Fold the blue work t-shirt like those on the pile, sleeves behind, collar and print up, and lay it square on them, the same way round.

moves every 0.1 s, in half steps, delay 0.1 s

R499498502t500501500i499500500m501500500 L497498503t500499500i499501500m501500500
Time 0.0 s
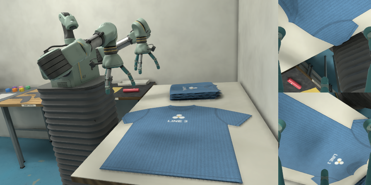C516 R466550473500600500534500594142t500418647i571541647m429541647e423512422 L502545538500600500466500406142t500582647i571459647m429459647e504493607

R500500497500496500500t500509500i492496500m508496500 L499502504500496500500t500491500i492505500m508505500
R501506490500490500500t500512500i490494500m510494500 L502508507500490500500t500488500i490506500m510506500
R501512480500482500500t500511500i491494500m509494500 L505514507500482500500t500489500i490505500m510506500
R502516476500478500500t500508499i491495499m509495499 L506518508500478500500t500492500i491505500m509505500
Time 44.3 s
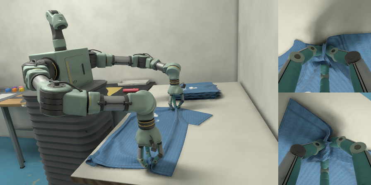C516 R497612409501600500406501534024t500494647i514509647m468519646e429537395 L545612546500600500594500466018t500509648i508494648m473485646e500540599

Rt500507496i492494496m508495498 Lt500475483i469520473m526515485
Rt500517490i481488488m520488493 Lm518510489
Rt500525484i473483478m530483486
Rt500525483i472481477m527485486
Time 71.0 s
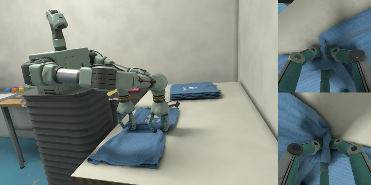C516 R514612475500600500465500406018t500493646i509509647m473515645e461532433 L471612490500600500536500593015t500511645i505493646m476488644e496561555

R497504497t500524485i472479476 Lt500478487i472521475m520509490
Ri472478476m518492491
Rt500523485
Rm517492492 Li472522475m519508491
Ri471477476
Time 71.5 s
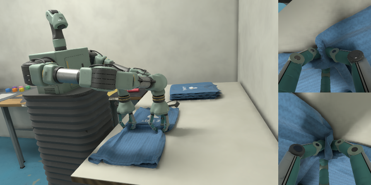C516 R514612475500600500465500406010t500495645i507511646m481509642e461532433 L472612490500600500536500593011t500509645i504492646m480491642e496561555

hold
Rt500523485m517492491 Li471522474
Lt500478486
Rt500524485
hold
Lm520508490
Ri470476475m518492491
Rt500524484
hold
Rm518491490
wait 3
R500494494 L495490503
R500482494 L496478502
R501468496 L496466502
R503456497t500525484i470475474 L494458500
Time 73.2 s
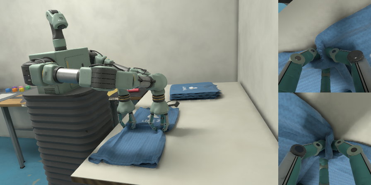C516 R513611475500600500465500406010t500495646i507512647m482509642e461532433 L472611491500600500536500593010t500509645i504491646m480492642e497560555

R501448498 L493450502
R503444497 L493446502
R503440497t500525483i469474473m518492490 L496442502
R504438498 L496440502
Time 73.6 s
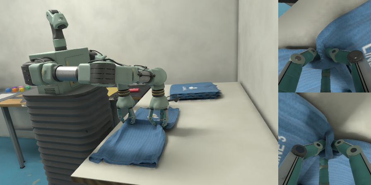C516 R514604475500600500465500406009t500496647i507512648m482508642e461527432 L472604490500600499536500593010t500509645i503491646m480492642e498555554

R503434497t500526483 L496436502
R503432497 L495436503i472523474
R503430497i469474472 L496432502
R503428497t500526482i468474472m518491490 L496430502
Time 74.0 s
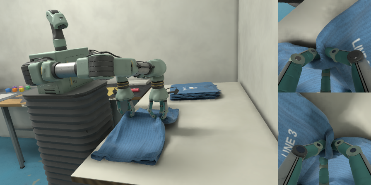C516 R514594475500600500465500406009t500496647i507512648m482508642e460520431 L472593490500600500536500593010t500509645i503491647m480492642e500548553

R503426497 L494428500
R503424497 L494426500
R504422498 L496426502
R504422498 L496424502m520508490
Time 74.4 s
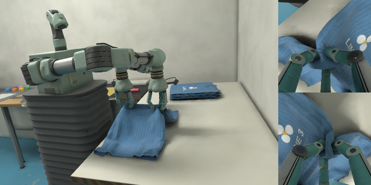C516 R514582474500600500465500406009t500496647i507512648m483508642e459512431 L473582490500600500536500593010t500509645i503491647m480492642e502540551

R501422498 L496424502
R503422497 L496424502
R503422497 L496426502
R503424497m518492490e498472512 L496426502e501434498
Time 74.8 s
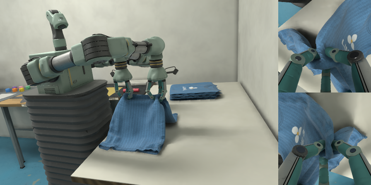C516 R515569474500600500465500406009t500496647i507512648m483508642e458504432 L473569490500600500536500593010t500509645i503491647m480492642e503530550

R501424498e496464515 L496426502
R501426498 L496426502
R501428498 L496428502
R501430498 L496430502
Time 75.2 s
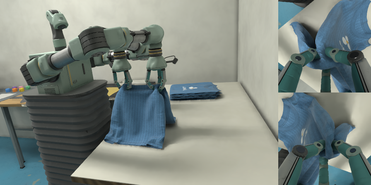C516 R515557474500600500465500406009t500496647i507512648m483508642e457497434 L473557490500600500536500593010t500509645i503491647m480492643e503519549

R501432498 L496434502
R501434498 L496436502
R501438498 L496440502
R501442498 L496442502
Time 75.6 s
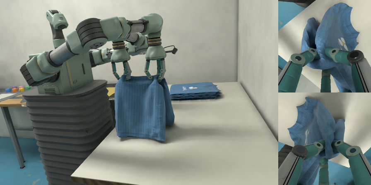C516 R515546474500600500465500406009t500496647i507512648m483508642e455490436 L474545490500600500536500593010t500509645i503491647m480492642e502510549

R501446498 L495446503
R501448498 L493450502
R501454498 L493456502
R500460497 L494462500
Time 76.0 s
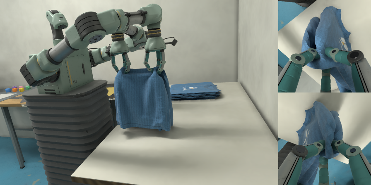C516 R516536474500600500465500406009t500496647i507512648m483508642e454484440 L474536490500600500535500594010t500509645i503491647m480492642e500501549

R498472499 L493472502
hold
hold
hold
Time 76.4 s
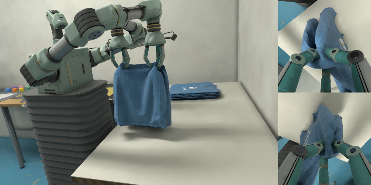C516 R516532474500600500465500406009t500496647i507512648m483508642e454482441 L474532490500600500536500593010t500509645i503491647m480492642e499498549

hold
hold
L493496502
R498486499e506496505 L493488502e501494498
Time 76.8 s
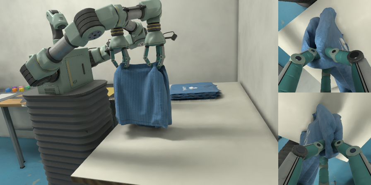C516 R516532474500600500465500406009t500496647i507512648m483508642e454482441 L474532490500600500536500593010t500509645i503491647m480492642e499498549

R498470499e506480505 L493472502e501478498
R498452499e505462507 L493452502e501460498
R498442499e504452508 L493442502e500448500
R498440499e504452508 L493442502e500448500
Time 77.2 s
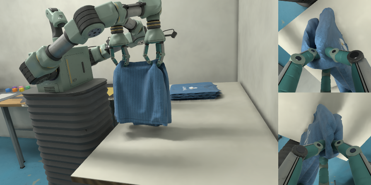C516 R516528474499600500465500406008t500496647i507512648m483508642e454478441 L474528489500600500535500593010t500509645i503491647m480492642e499495549

R498450499e506458505 L493452502e500454500
R501468498e506472502 L495468503e503472500
L495486503
hold
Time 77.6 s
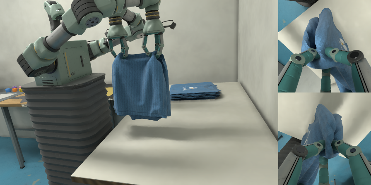C516 R515519474500600500465500406008t500496647i507512648m483508642e454470441 L474519489500600500536500593010t500509645i503491647m480492642e499486549

R498498499
hold
hold
hold
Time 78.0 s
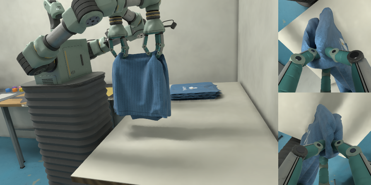C516 R516520474500600500465500406008t500496647i507512648m483508642e454470441 L474519489500600500535500593010t500509645i503491647m480492642e499486549

hold
hold
hold
hold
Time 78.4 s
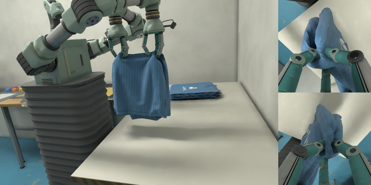C516 R516520474500600500465500406008t500496647i507512648m483508642e454470441 L474519490500600500535500593010t500509645i503491647m480492642e499486549

hold
hold
hold
hold
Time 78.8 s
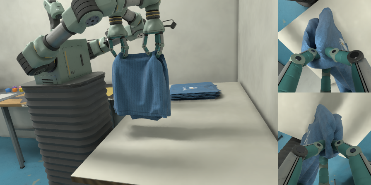C516 R516520474500600500465500406008t500496647i507512648m483508642e454470441 L474519489500600500535500593010t500509645i503491647m480492642e499486549

hold
hold
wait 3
R501494496500506500500 L498496509503506500500
R505494494501512498500 L506494515503512500500
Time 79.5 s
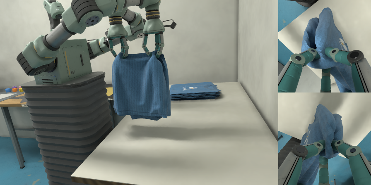C516 R516520474500600500465500406008t500496647i507512648m483508642e454470441 L474519489500600500535500593010t500509645i503491647m480492642e499486549

R508494491501516498500 L513492519503516500500
R511494491503518497500 L516492521503518500500
R510492488503522497500 L519494524504520498500
R510492488504524495500 L521494525505522497500
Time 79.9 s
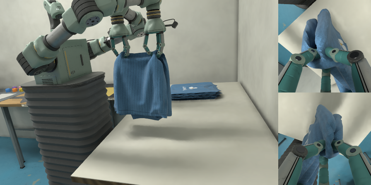C516 R517519473500600501458501409008t500496647i507512648m483508642e454470441 L477519492501600501543499590010t500509645i503491647m480493642e500484552

R510490488504524495500 L523492525505524497500
R510492488505526494500 L526490525507526498500
R510490488507526495500 L528490526508526496500i472523474
R510492488507528495500 L531490529507528495500
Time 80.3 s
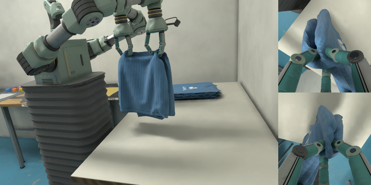C516 R519518472502600504445505416008t500496647i507512648m483508642e454470440 L482518496503600504555495583010t500509645i503491646m480493642e499481557

R509490486508530494500 L532492530508528494500
R507492488506532492500 L535492530508530494500
R507490488506532492500 L538492529508530494500t500478487
R507490488506532490500 L539490528508532494500
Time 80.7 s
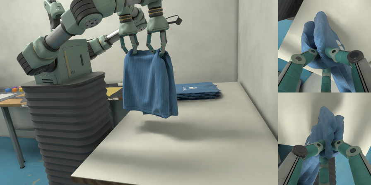C516 R521517470506599508432510427008t500496647i507512648m483508642e453471437 L489517500507599507568490573010t500508645i502491646m480493642e498477562

R507490488506534490500 L541490529508532491500
R506490490507534488500 L542490528509534489500t500478486i472525473
R504490493507534488500 L545490527507534488500m521507489
R504490493507536488500 L548490527507534488500t500478486
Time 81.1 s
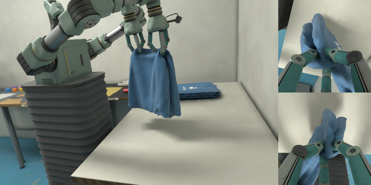C516 R523516469513599510420517442008t500496647i506512648m483508642e452472434 L497516505514599510580483557010t500508645i502490647m480494643e497472567

R502490494507536488500 L548490527507534488500
R502490494506536487500 L549490526507534488500t500477486
R501490496506536487500 L549490526506534487500
R503490497504536485500 L550490524504534485500i472525473
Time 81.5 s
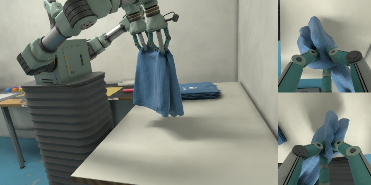C516 R524515468522597510411525461008t500496647i506512648m484508642e450473429 L507515509523597510589475539010t500507645i501490647m479494642e496469572

R501490498504536485500 L550490521504534485500t500477485m522507489
R502490501503536484500 L550492521504534485500
R500490503503536484500t500526482 L551490520504534485500i473526472
R500490503502534486500 L550490518503534484500
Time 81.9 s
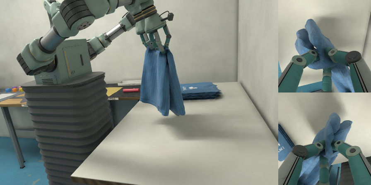C516 R525514469532594507408533481008t500496647i506512648m484508642e448473426 L516514512532594506593467519010t500507646i500489647m479495642e495468578

R499490504500534484500 L550490516501532483500m523506489
R499490504500534484500 L550490516500532484500
R499492507500534484500 L550492516500532484500
R499492507500532484500 L549492513499530486500
